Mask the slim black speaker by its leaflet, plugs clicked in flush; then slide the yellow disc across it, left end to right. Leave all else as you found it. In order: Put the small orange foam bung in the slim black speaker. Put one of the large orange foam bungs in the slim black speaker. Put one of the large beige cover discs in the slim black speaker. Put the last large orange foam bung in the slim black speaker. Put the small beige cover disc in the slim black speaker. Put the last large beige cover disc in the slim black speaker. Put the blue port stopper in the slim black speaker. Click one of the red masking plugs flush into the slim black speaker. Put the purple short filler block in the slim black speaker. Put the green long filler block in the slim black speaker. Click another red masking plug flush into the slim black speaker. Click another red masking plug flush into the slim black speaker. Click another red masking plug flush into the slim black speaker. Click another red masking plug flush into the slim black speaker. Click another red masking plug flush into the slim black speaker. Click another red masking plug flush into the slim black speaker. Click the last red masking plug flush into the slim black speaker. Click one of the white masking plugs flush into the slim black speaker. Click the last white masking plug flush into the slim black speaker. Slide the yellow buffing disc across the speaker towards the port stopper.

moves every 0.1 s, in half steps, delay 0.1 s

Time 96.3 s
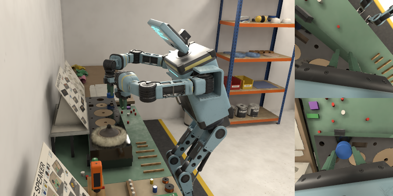C520 R435663713501600500549500413048e479605776 L466669668505600505568500427028e503616599

R424522525 L522548573488524518500
R453532518 L519566566490522516500e495518565
R478522507 L513580548493516513500e500528551
R493510503 L509588531496510509500e505540538
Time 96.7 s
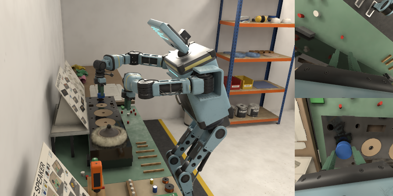C520 R419666719501600500548499412048e476607770 L470677682494600496555500417028e501618614

L507584516499506504500e507542524
L503568507500504502500
L500540502
hold
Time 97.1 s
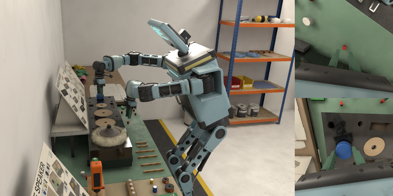C520 R418669719500600500548500412048e476608769 L472697688488599493549500413028e502627620

hold
hold
R500506498
R501512496 L500500500
